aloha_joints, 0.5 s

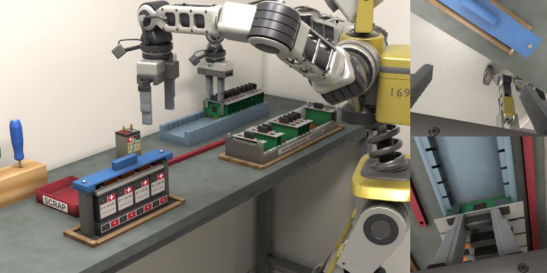R joints 96 46 -102 71 -84 84 133, 539 -323 107, 0 0 -100, 95 -32 0, 31. L joints -26 124 30 94 120 -87 20, 419 381 265, 0 0 -100, 0 -100 0, 110. Torso joints 423. Base. Camera -183 1695 687, 33 -89 -32, -94 -35 -1
[-0.452, 2.164, 0.523, 1.647, 2.096, -1.526, 0.349, 1.00, 1.668, 0.805, -1.777, 1.245, -1.463, 1.464, 2.320, 0.28, 0.423, 0.000, 0.000, 0.000]

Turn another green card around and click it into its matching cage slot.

[-0.451, 2.163, 0.523, 1.648, 2.095, -1.527, 0.350, 1.00, 1.738, 0.826, -1.752, 1.289, -1.446, 1.547, 2.346, 0.19, 0.423, 0.000, 0.000, 0.000]
